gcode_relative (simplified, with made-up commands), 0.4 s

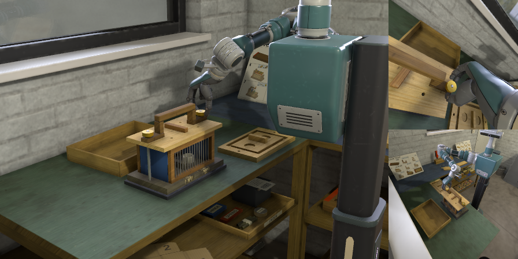R 453 -158 1038, 0 0 -100, 97 -26 0, 39, tips 15 20 125, 24 74 125, 7 73 125, -10 41 63, -22 40 57. Base. Camera -316 1100 1486, 50 -80 -33, -85 -53 -1

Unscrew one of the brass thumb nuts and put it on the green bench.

G91 G1 X1.5 Y0.0 Z-0.3 A0.0 B-0.5 C-39.1 S37.5
M100 (thumb) -1.0 0.7 0.0
M100 (ring) 0.1 0.2 2.5
M100 (little) 0.4 -0.2 1.4
